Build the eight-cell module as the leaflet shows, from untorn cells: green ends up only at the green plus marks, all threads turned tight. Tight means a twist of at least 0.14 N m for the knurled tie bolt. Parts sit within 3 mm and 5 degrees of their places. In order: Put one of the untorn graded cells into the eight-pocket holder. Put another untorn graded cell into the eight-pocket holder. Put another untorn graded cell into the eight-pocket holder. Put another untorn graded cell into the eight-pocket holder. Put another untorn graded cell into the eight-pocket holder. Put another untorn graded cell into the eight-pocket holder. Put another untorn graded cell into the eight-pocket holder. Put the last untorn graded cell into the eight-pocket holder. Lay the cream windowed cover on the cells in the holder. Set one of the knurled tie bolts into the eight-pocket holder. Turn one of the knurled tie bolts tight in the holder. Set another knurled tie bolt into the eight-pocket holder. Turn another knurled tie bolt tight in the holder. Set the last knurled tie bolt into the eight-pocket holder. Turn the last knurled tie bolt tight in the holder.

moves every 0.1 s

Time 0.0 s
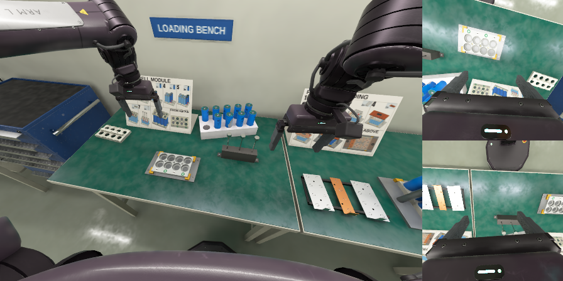C549 R559576310500600500400500505110e605495249 L439584355500600500400500505110e411507285

R500499499 L500499499
R500497499 L500497499
R500492498e499492503 L500492498e502493502
R500485498e499484503 L500485498e502485502
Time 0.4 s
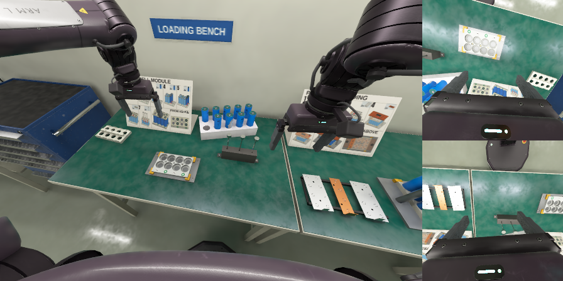C549 R559576310500600500400500505110e605496249 L439584355500600500400500505110e411507285

R500479498e498479503 L500479498e502481503
R500474499e497477501 L500474498e504479502
R500474499e497478501 L500474499e504479502
R500478499e498480502 L500478499e504480503
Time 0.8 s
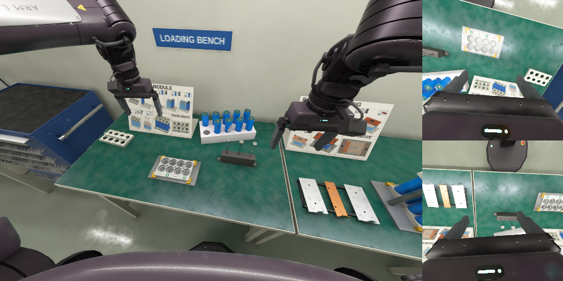C549 R559575310500600500400500505110e605495248 L438582355500600500400500505110e411507285

R500481499e499480503 L500480499e503481503
R500480499e498479503 L500479499e503480503
R500479498e499479503 L500480498e502481502
R500479498e499480503 L500480498e502481502
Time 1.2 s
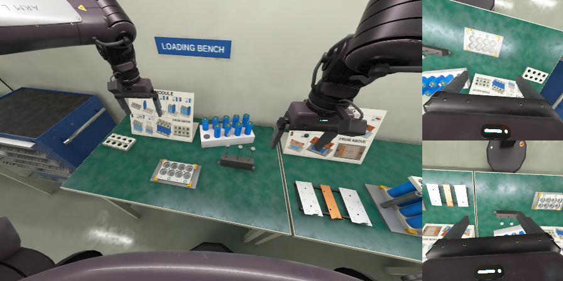C549 R559575310500600500400500505110e604495248 L438583355500600500400500505110e411507285

R500480498e499480503 L500480498e502481503
R500480499e498479503 L500479499e503480503
R500482499e499480504 L500481499e502481503
R500486499e500482505 L501486499e501484504
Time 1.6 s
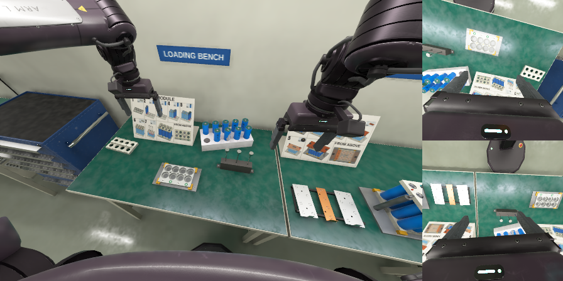C549 R559575310500600500400500505110e605494249 L438583355500600500400500505110e411506285

L501494498e501492503
hold
hold
hold
hold
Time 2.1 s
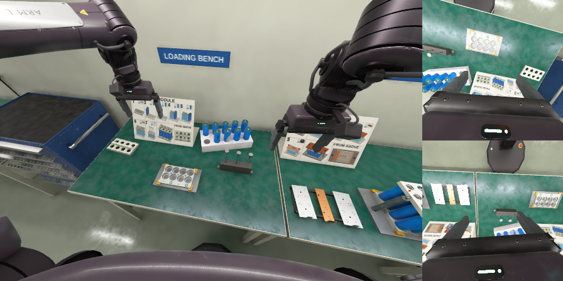C549 R559577310500600500400500505110e605495249 L439585355500600500400500505110e411507285

hold
B504503502
B511508505
B520514509
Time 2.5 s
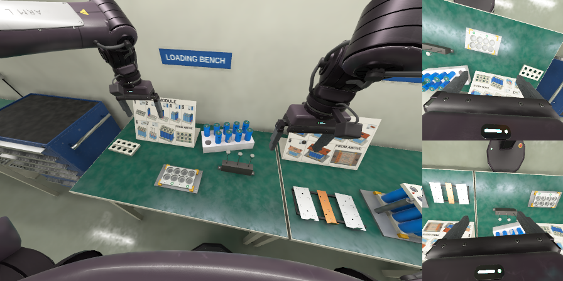C548 R559577310500600500400500505110e604495250 L438584356500600500400500505110e410507287

B528519513
B535524516
B539528518
L498499499 B542530519
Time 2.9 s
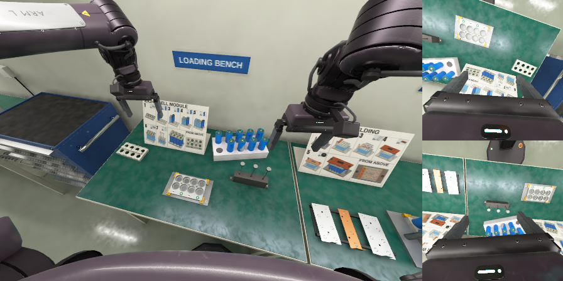C549 R559577311500600500400500505110e604495250 L438585356500600500400500505110e411507286

B543531520
B542531520
B540529519
B536525517
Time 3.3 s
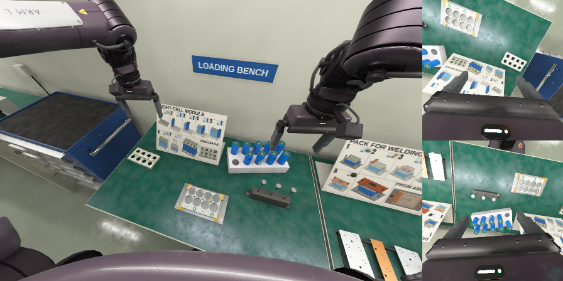C549 R559576309500600500400500505110e607495245 L439584355500600500400500505110e413506283

B530521514
B524516511
B516511507
B507505503
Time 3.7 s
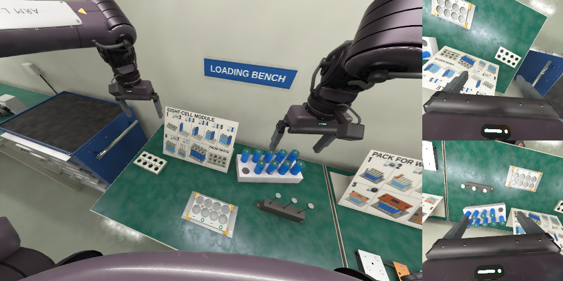C549 R559577309500600500400500505110e607495246 L439585354500600500400500505110e412506283

hold
hold
hold
hold
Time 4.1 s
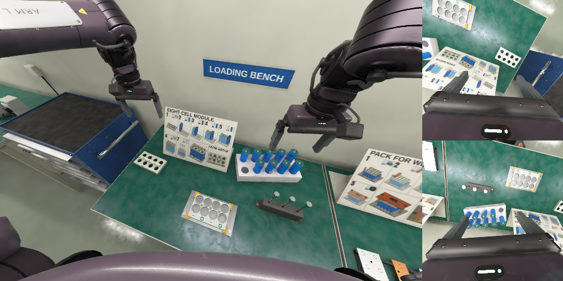C549 R559576310500600500400500505110e605495250 L438584355500600500400500505110e410507286

hold
hold
hold
hold
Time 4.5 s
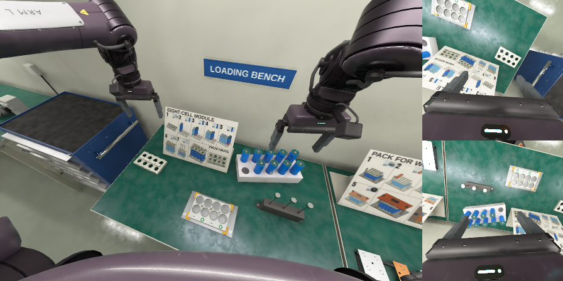C549 R559577310500600500400500505110e605495248 L439585355500600500400500505110e411507285

hold
hold
R501500500
R503499501
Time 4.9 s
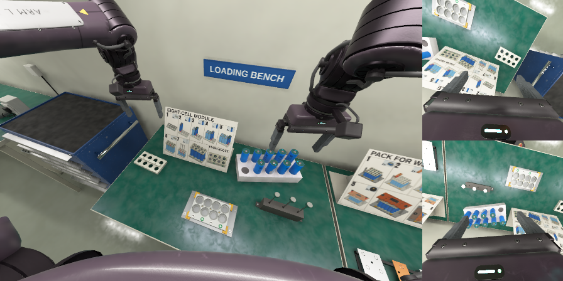C549 R559577310500600500400500505110e605495249 L439584355500600500400500505110e411507286

R506498502501500501500
R510496502502500502500
R514495502503499502500
R518494503504499503500e506502489
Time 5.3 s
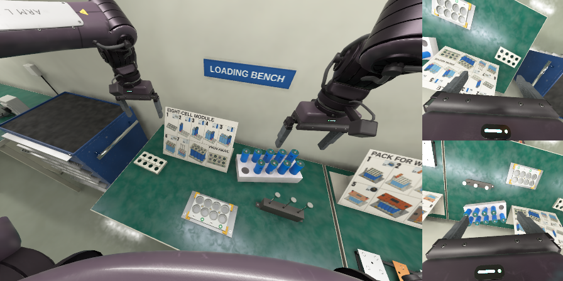C549 R564575311497600503400497504110e608496246 L439584355500600500400500505110e411507285

R521494504504499503500e507503487
R523494505504499504500e509506486
R526495505505498504500e511509485
R528496504506497504500e513511483
